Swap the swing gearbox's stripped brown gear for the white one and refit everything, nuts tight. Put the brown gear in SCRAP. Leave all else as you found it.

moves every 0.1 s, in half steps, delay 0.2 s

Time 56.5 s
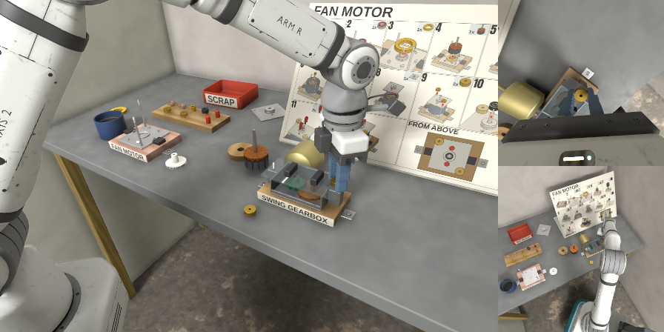C535 R535599375500600500518500402024e458498345

R500490500500500500510
hold
hold
hold
R500504500498506502500
R498506500498532500500
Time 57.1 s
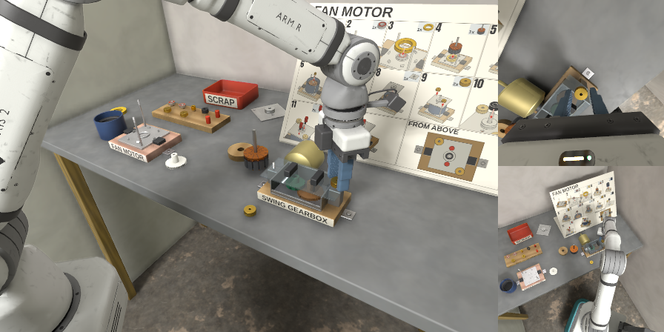C535 R535598375501600501519500402034e457498345

R498508500500562500500
R498506498500592500500
R500502498500612500500
R500500500500620498500
R500498500500622498500
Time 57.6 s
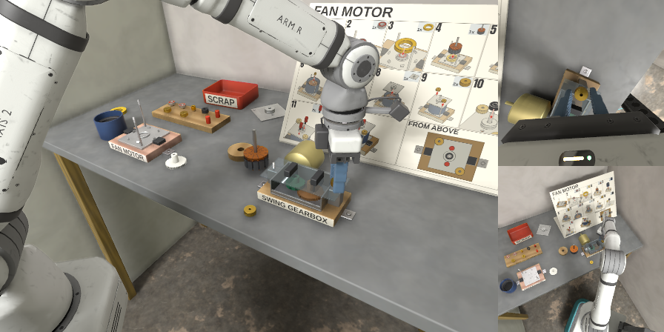C535 R534599375500600500481500402034e458498345

R500500500500622498500
R502500500500622500500
R500500500500622500500
R500498500500624498500
R500498500500624498500
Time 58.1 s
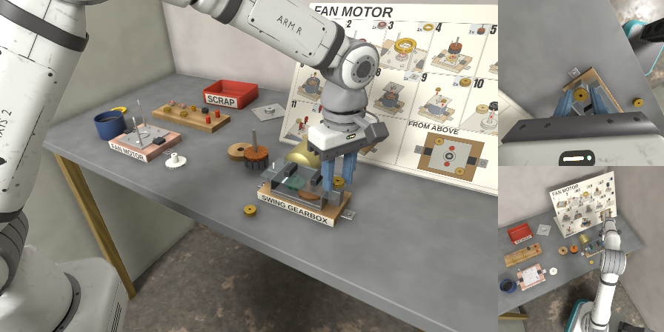C535 R535599375500600500405500469034e458498345

R500500500500622500500
R500502500500622500500
R500500500500620500500
R498498500500606498500
R500498500500584500480
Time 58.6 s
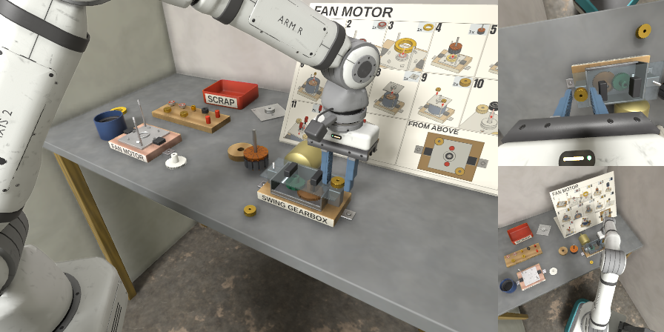C535 R535599375500600500428500569034e458498345

R500500500500550500500
R500500500500520500500
hold
R500500500500494500500
R500498500500468500500
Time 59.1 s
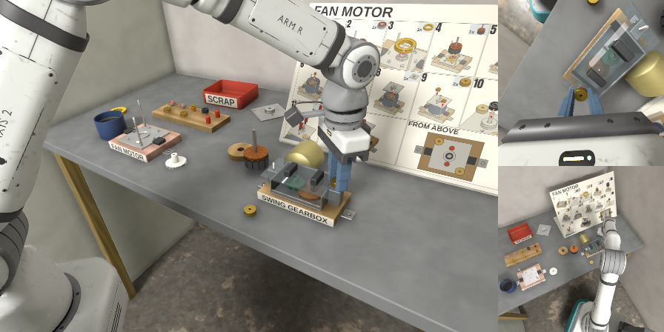C535 R535599375500600500481500598024e458498345

R500498500500438500500
R500498500500408500500
R500498500500388500500
R500498500500380502500
R500498500500378502500
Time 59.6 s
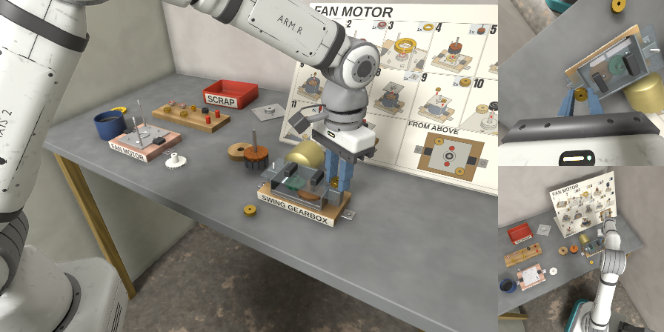C535 R535599375500600500446500584024e458498345

R500498500500378502500
R498498500500376502500
R498498500498378502500
R498498500498378502500
R498498500498378502500
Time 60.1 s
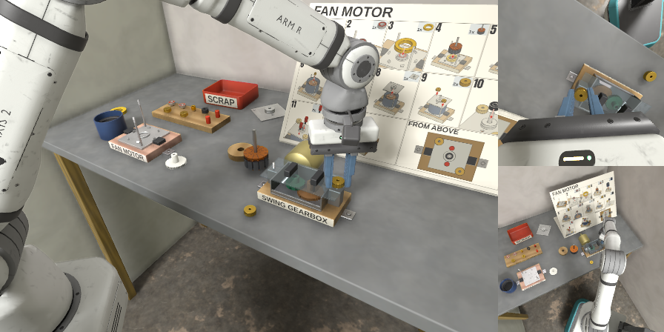C535 R535599375501600500400501493024e458498345

R498498500498376502500
R498500500498376502500
R498500500500380502500
R498500500500396502500
R498498500500416502500
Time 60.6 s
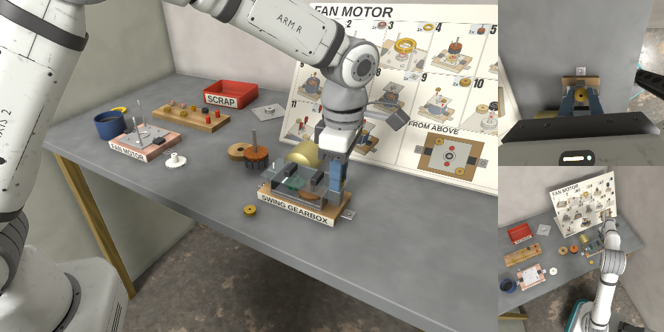C535 R535599375500600500459500409024e458498345

R498496500500450502500
R498494500500480500500
R498496500500496500500
hold
hold
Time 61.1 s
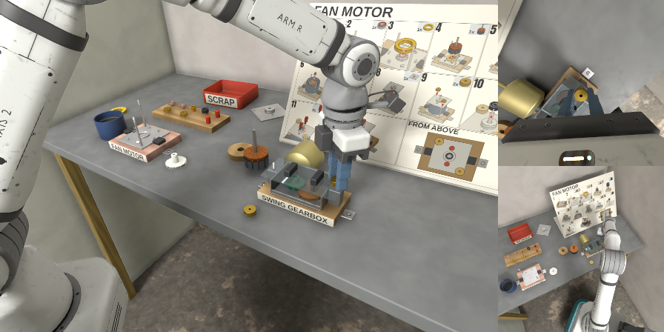C535 R535598375500600500519500402024e458498345

R500484500500510500500
R498470498500526500500
R495462495500560500500
R492468489500594500500
R487480480500614500500
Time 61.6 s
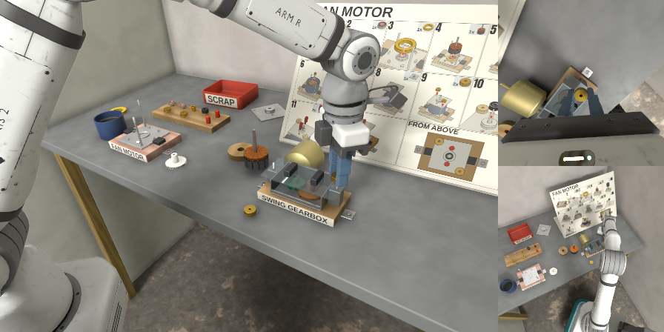C535 R534595375500600500512500401024e456497345

R480494472500616498500
R475508465500616498500
R472518459500616500500
R472524457500618500500
R472526459500618500500
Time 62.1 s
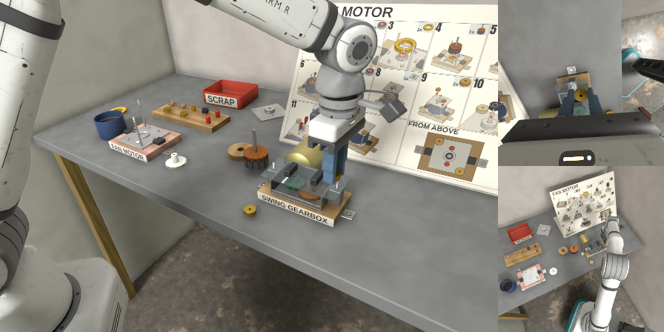C535 R531591370500600500428500431024e452493342

R473528463500618500500
R475532467500616500500
R480536472498616500500
R483540478498618500500
R488544484500618498500
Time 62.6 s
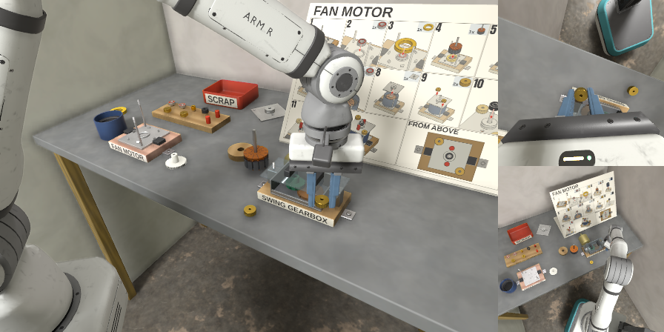C535 R524599360500600500404500527024e449491337

R490544487500614498500
R493544493500602500500
R497544496500584500500
R500536498500550500500
R500524500
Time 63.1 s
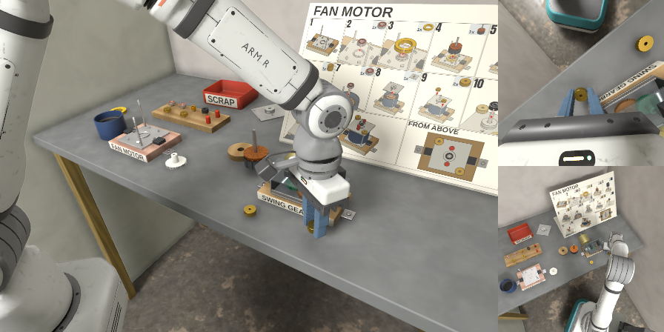C535 R521610355500600500470500595024e452493337

R498514500500504500500
hold
hold
R500504500500500500510
hold
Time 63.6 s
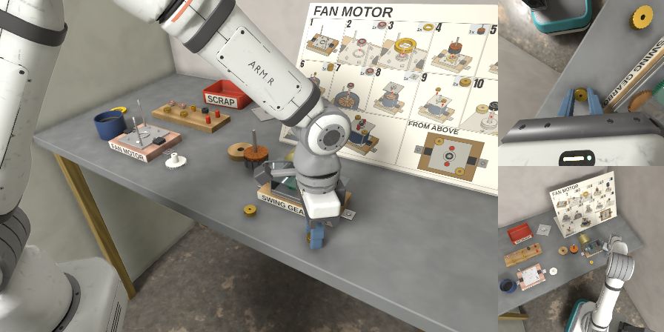C535 R521615355500600500492500600024e455494338

hold
hold
R500496500
R500482500
R500466502504510497500
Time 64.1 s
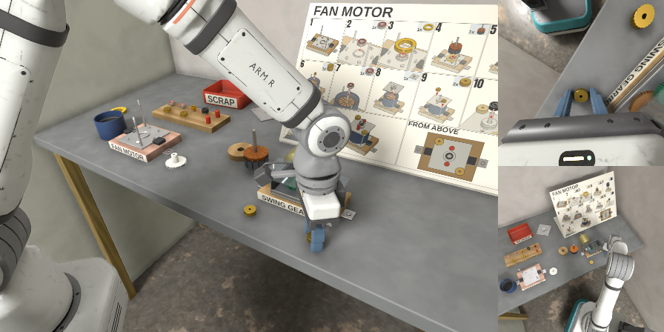C535 R521616355500600500492500600034e455495338

R503446504513546492500
R503432506525584491500
R505422505533604491500
R505422507540606495540
R504424518542604500540
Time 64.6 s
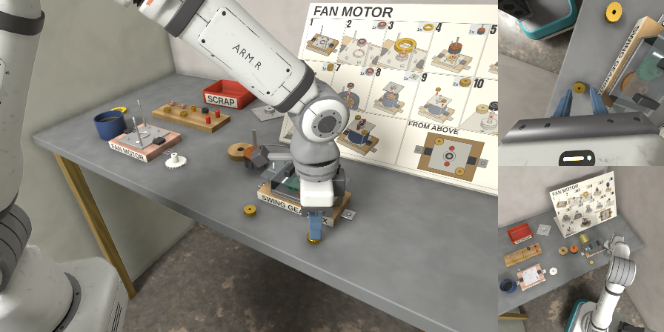C535 R521606356505600508522491597034e448490335

R502430532545602506540
R500454557548598512540
R497478579553596515536
R495496596555594521500
R493504600558590524500
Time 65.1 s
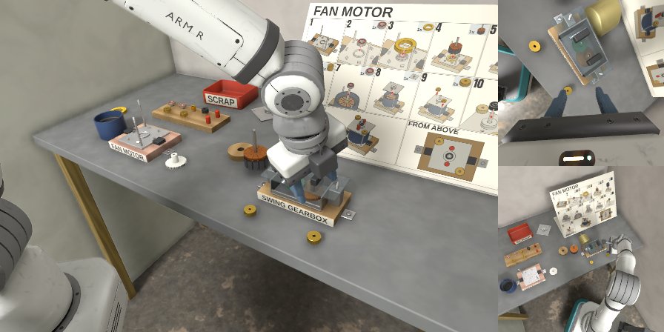C535 R522588363522592533588467534060e434483330

R495510585552574523500
R496514563543556520500
R497516537532542516500
R498518518526530513500
R501514506515516508500
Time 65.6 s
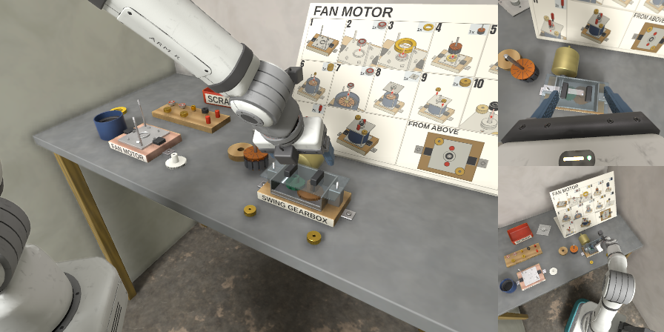C535 R521589384535578552589489456087e433483333

hold
hold
hold
hold
R500512502
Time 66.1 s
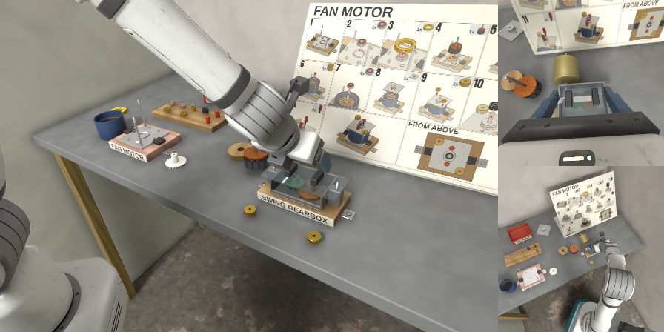C535 R521592386538574556582500443087e435484334

R501522504
R501530504
R500526502
R500518498
hold
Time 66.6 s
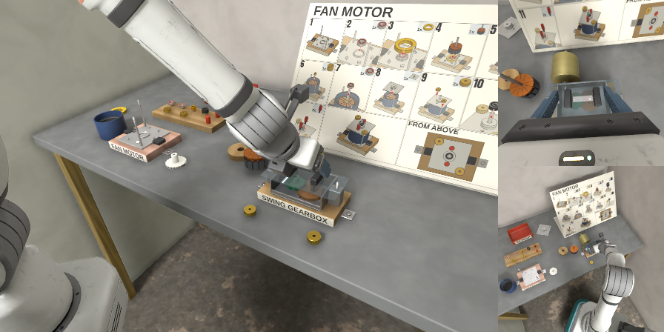C535 R521596387538574556583500444087e438485335

hold
R500498500500500500475
hold
hold
hold
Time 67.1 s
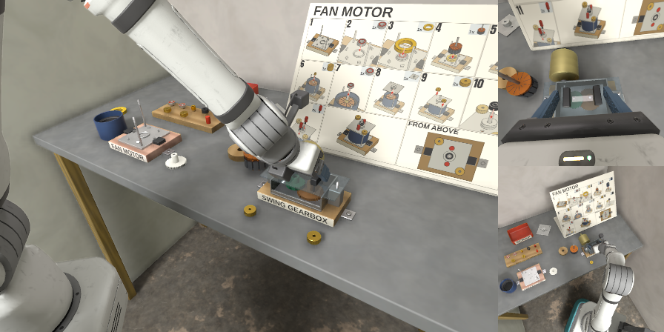C535 R521598387538574556583500444080e439486336

hold
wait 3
R500482502
R502462500500502500500
R511446492500504500500
R526446482500508498500
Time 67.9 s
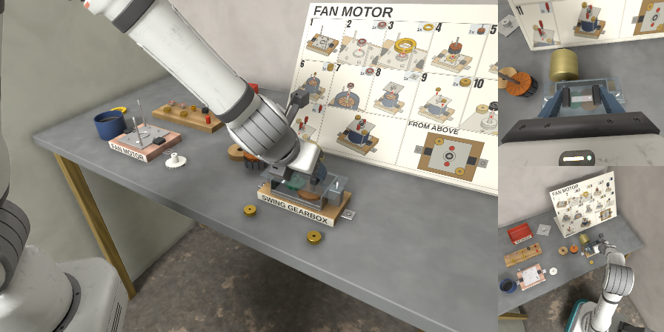C535 R521597387538574556582500443071e439485335

R554466464500510500500
R576490447500512500500
R594508435500512500500
R600512430500514500500
R599512428500514498500
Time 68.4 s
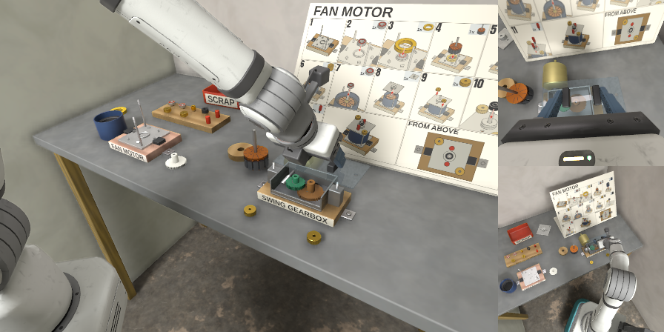C535 R530587380541574553579500438071e437485332

R599514428500514498500
R596526433500514498500
R586542438500516500500
R568564450500516500500
R548578465500514500500
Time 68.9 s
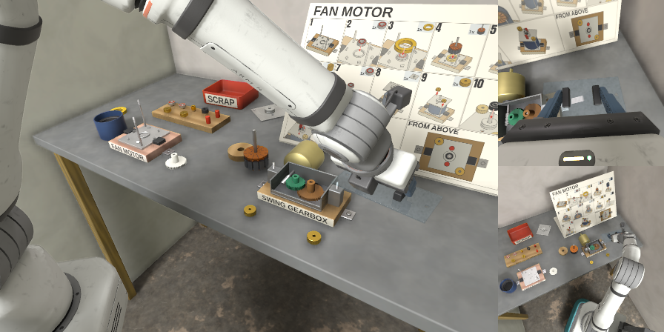C535 R556591363547574548571500430071e454493328

R526578480500512498500
R511564492500508498500
R502546498
R500530500
R498516500
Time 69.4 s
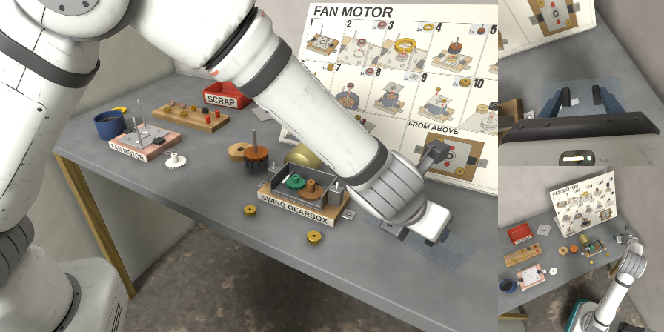C535 R567608354553574543563500422071e468503326

hold
R500504502498500500500
hold
hold
R500504502498500498516
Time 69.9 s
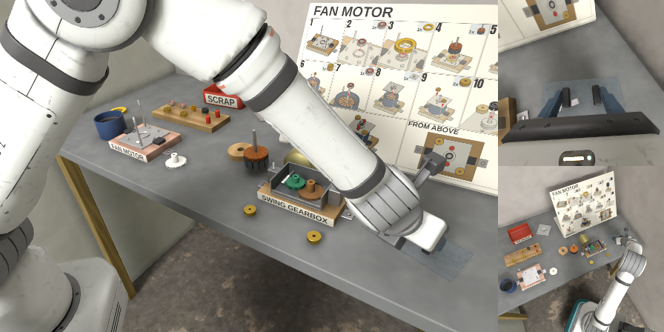C535 R567612354552574542562501422071e470505326

hold
hold
R502500502500500500500
R500494500
R500482498
